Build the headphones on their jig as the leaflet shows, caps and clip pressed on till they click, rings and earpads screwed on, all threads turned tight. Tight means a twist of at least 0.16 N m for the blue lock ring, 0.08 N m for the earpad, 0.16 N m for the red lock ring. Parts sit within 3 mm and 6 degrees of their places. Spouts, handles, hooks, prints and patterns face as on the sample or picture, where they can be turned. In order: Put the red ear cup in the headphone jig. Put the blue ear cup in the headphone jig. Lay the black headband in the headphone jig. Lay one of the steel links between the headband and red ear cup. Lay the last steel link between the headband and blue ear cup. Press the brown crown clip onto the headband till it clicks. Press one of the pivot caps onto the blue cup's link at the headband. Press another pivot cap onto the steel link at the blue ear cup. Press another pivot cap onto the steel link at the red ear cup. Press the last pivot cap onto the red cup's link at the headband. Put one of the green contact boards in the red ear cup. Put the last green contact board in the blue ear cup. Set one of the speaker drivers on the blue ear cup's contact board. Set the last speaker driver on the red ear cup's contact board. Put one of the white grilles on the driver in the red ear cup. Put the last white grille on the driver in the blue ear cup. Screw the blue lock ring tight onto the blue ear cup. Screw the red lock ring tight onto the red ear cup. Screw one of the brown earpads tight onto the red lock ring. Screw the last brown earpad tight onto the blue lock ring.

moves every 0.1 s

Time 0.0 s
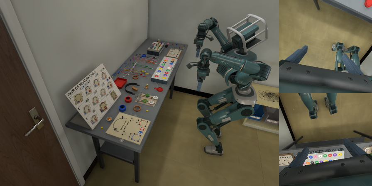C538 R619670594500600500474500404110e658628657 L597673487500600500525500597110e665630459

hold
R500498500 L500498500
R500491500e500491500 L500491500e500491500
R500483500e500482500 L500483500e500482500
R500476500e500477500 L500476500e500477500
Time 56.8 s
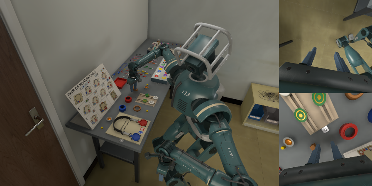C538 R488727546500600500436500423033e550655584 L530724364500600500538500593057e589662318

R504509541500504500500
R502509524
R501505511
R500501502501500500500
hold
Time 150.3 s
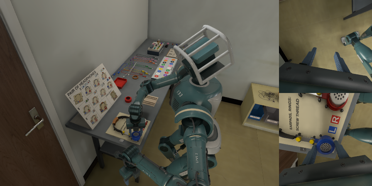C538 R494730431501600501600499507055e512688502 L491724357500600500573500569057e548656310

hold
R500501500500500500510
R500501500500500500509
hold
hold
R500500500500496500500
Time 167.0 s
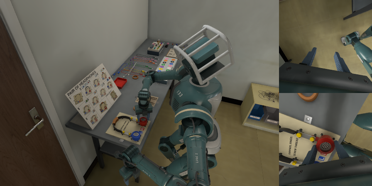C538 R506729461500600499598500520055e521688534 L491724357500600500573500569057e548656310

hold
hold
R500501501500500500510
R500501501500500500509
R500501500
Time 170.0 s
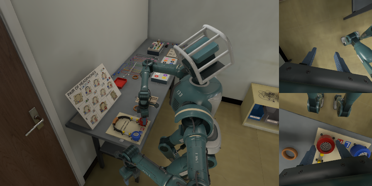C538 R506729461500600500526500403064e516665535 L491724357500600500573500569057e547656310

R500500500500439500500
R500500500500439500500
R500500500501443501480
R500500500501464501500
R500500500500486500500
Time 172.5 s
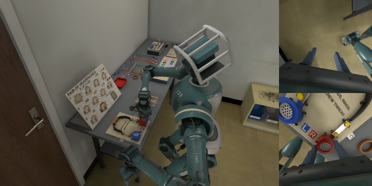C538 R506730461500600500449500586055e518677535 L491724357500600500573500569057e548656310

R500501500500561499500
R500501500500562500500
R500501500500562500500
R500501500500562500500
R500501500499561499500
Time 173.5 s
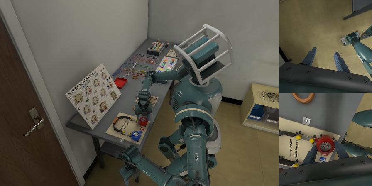C538 R506730461500600500599500513055e522688533 L491724357500600500573500569057e547656310

hold
hold
R499501500500499500510
R499501500500499500509
hold
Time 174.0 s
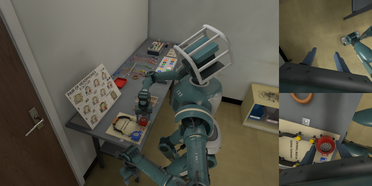C538 R506730461500600500599500512064e522689533 L491724357500600500573500569057e547656310

hold
R500500500500496500500
R500499500500477500500
R500499500500456501500
R500499499500444501500
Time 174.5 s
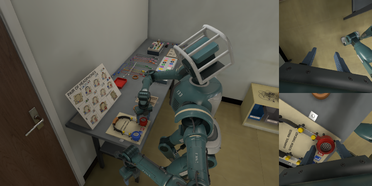C538 R506730461500600500586500551064e521687534 L491724357500600500573500569057e547656310

R501499499500442500500
R501500499500442500500
R500500500500442500500
R500500500500442501500
R500500500500442501500
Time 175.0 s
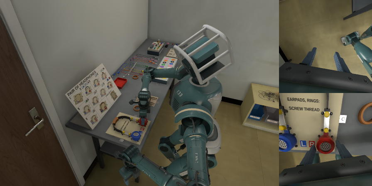C538 R506730461500600500499500600064e519680535 L491724357500600500573500569057e547656310

R500500500500442500500
R500500500500442500500
R500500500500442501500
R501500500500442501500
R500500500500442500500
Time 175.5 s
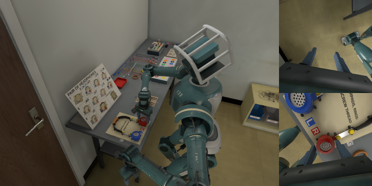C538 R506730461500600500413500549064e518675535 L491724357500600500573500569057e547656310

R500500500501442500500
R500500500500442501500
R500500500500442500500
R500500501500442500500
R500500500500442501500
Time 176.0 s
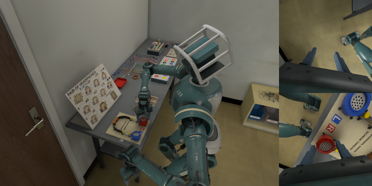C538 R506730461500600500413500450064e517670535 L491724357500600500573500569057e547656310

R500500500500442501500
R500500500500442500500
R500500500501442500500
R500500500500442501500
R500500500500442501500
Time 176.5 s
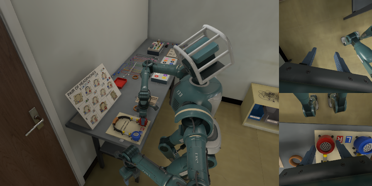C538 R506730461500600499499499400064e516667535 L491724357500600500573500569057e547656310

R500500500500445500480
R500499500501465500500
R500500500500486500500
R500500500
hold
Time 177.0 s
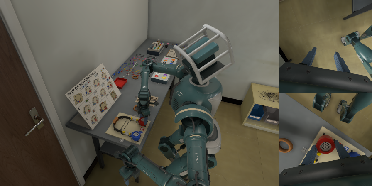C538 R506730461500600499540499408055e516665535 L491724357500600500573500569057e547656310

hold
hold
hold
R500500500500504500500
R500500500500523500500
R500500500500543500500
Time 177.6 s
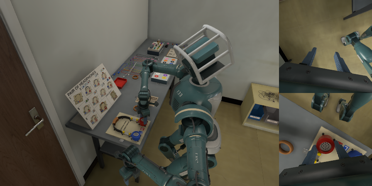C538 R506730461500600499528499404055e516665535 L491724357500600500573500569057e547656310

R500500501500554499500e500502499
R500500501500556499500
R500500500500558499500
R500501500500558500500
R500501500500557500500
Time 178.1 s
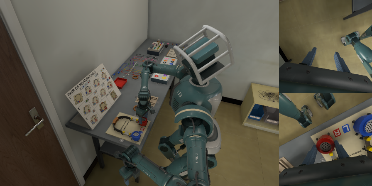C538 R506730461500600500434500425055e516668535 L491724357500600500573500569057e548656310

R500501500500557499500
R500501501500557499500
R500501500500557499500
R501501500500557500500
R500501500499558500500
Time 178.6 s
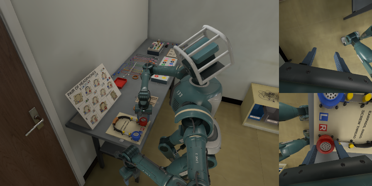C538 R506730461500600500401500517055e517672535 L491724357500600500573500569057e548656310

R500501500499557499500
R500501500499557499500
R500501500500557500500
R500501500500557500500
R500501500499557499500
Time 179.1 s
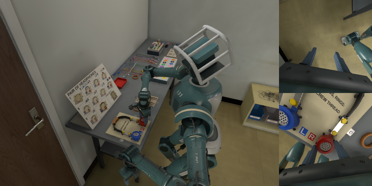C538 R506730461500600500463500593055e518678535 L491724357500600500573500569057e548656310

R500501500499557499500
R500501500500557500500
R500502500500557500500
R500501500500557500500
R500501500499555500500
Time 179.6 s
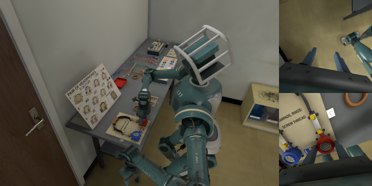C538 R506730461500600500560500580055e520684534 L491724357500600500573500569057e548656310

R500501500500546500500
R500502501500533500500
R500502501500519500500
hold
hold
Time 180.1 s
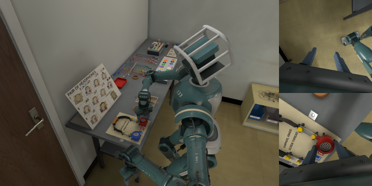C538 R506730461500600499591501541055e521687534 L491724357500600500573500569057e548656310

hold
R500501501501497500500
R501500500501494500511
hold
R500500500500498500500
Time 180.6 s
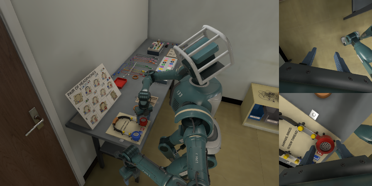C538 R506730461500600500589500546066e521687533 L491724357500600500573500569057e548656310

hold
R500497501
R500487503500498500500
R499477510500496500507e498480510
R496478530500489500500e508475529
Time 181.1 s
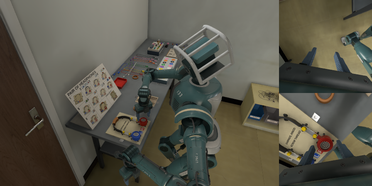C538 R506724464500600500587500550073e520683535 L491724357500600500573500569057e548656310

R494487552500482500500
R493495565500477500500
R493498568500476500500
R493499569500475500500
R493500569501475500500
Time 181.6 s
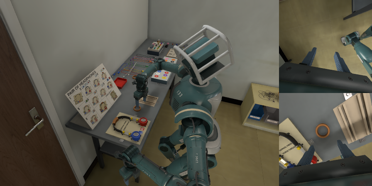C538 R502721498500600499559501580073e539675560 L491724357500600500573500569057e548656310

R492500569501475500500
R492501569501475500500
R493500569500475500500
R493500569500475501500
R492500570501475501500
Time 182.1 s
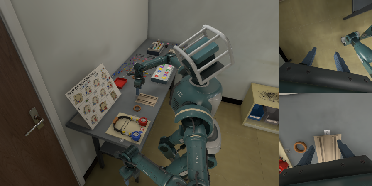C538 R498722534500600499520501598073e561669572 L491724357500600500573500569057e548656310

R492500569501475501500
R492500569501475500500
R492500568501475500500e510492503
R492500568501475500500
R492499568501475501500
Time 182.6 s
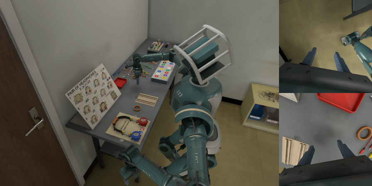C538 R494721570501600500476501597073e568665575 L491724357500600500573500569057e548656310

R492501569501475501500
R492503568501475501500
R492510562501477500500
R493517553501479500500
R495524537501482500500
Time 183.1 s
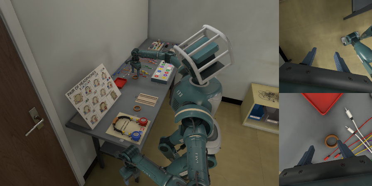C538 R491726602500600499440501580073e560667572 L491724357500600500573500569057e547656310

R496526520501486500500
R497518507501492500500
hold
hold
hold
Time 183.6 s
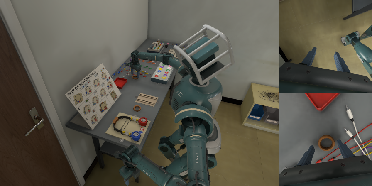C538 R490732605500600500432500574073e556669570 L491724357500600500573500569057e547656310

hold
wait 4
R500502501
R500505503
R499508503
R500509501
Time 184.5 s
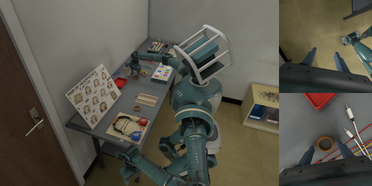C538 R490734606500600500432500574073e555670570 L491724357500600500573500569057e547656310

R500510500
R500509501500500500480
R500506500
hold
R500500500
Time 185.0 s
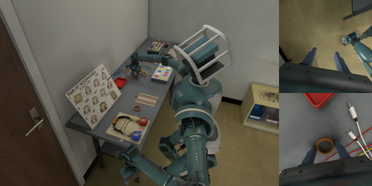C538 R490737606500600500432500574058e554671569 L491724357500600500573500569057e547656310

hold
hold
R500498499500499500493
R501487495500497500500
R502476488500493500500
R503473470500486500500
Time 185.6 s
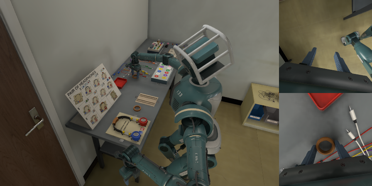C538 R490732604500600500429500570058e557669571 L491724357500600500573500569057e547656310

R505479452500480500500
R507487439500476500500
R508494434500475500500
R507497432499475500500
R507498432499475499500
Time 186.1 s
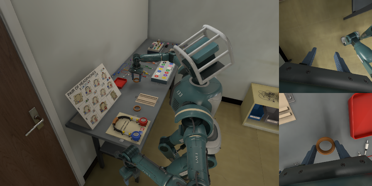C538 R493726574499600501407499536058e568667574 L491724357500600500573500569057e547656310

R508499432499475499500e498498500
R508499431499475499500
R507498432499475500500
R507499432500475500500
R507499432500475500500
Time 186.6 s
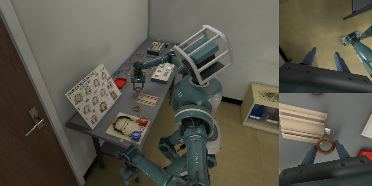C538 R497725539500600501400500491058e564668573 L491724357500600500573500569057e547656310

R507498432500475499500
R507498433499475499500
R507499432499475500500
R507499432500475500500e456506476
R507498432500475500500
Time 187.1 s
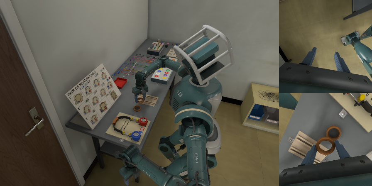C538 R501724503500600501414500448058e544672564 L491724357500600500573500569057e547656310

R507497433500475500500
R508498434499475500500
R507498438500477500500
R506498444500479500500
R504499454500483499500
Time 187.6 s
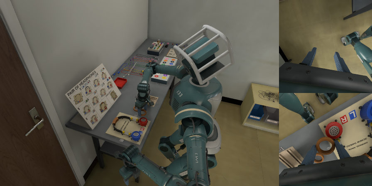C538 R505723470500600501444501417058e522675542 L491724357500600500573500569057e547656310

R504499466499487499500
R502499482499493500500
R501500493
hold
hold
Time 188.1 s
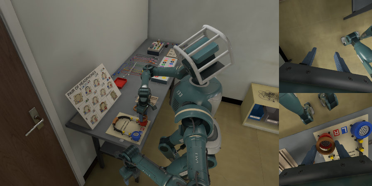C538 R506723461500600500454500411058e517675534 L491724357500600500573500569057e547656310

hold
hold
R500500501
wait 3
R500503500
R501505499
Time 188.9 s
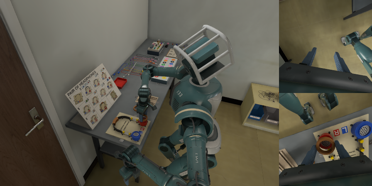C538 R506724461500600500454501411058e517675534 L491724357500600500573500569057e547656310

R501507499
R500508499
R500508500
R500507500
hold
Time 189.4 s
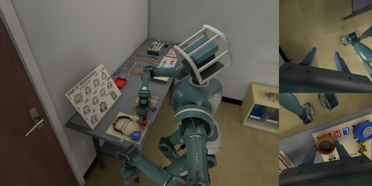C538 R506727461500600500454500411058e518677534 L491724357500600500573500569057e547656310

hold
hold
R499502500500524500500
R499502500500547500500
R499502500500558500500
R499502500500559500500
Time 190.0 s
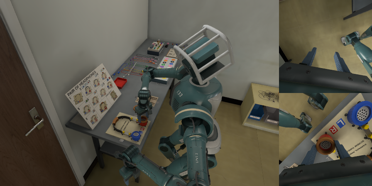C538 R506727461500600500416501446058e518680534 L491724357500600500573500569057e547656310

R499502500500560500500
R499502500500560500500e501503500
R499502500500560500500e500499500
R499502500500560499500
R500502500500560499500e501504500
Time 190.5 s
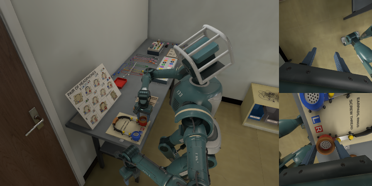C538 R506727460501600500412500547058e519682533 L491724357500600500573500569057e547656310

R500502501500559500500e500498501
R500501501500560500500
R500501501500560499500e502505500
R500501501500560499500e500499502
R500501501500557500500
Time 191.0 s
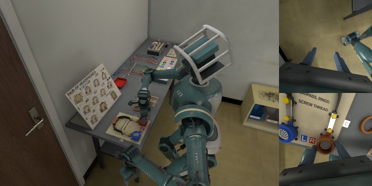C538 R506727461501600500498500600058e519682533 L491724357500600500573500569057e547656310

R500501501500547500500
R500501501500534500500
R500501501500519500500
hold
hold
